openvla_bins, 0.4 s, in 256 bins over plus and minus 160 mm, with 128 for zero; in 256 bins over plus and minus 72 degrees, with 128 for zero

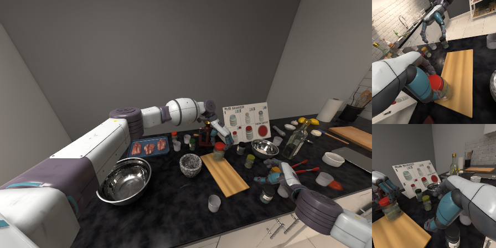R 379 231 607, -31 29 91, 72 -55 42, 88, tips 21 4 153, 30 112 155, 5 112 154. L 213 133 788, 1 86 51, -85 -26 46, 54, tips 23 -22 153, 29 -96 155, 5 -98 154. Base. Camera 1555, 0 -86 -51

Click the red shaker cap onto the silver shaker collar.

128 128 128 128 128 128 189 128 128 128 128 128 128 128 128 128 128 131 130 128 128 128 84 127 129 128 128 128 128 128 128 128 128 128 128
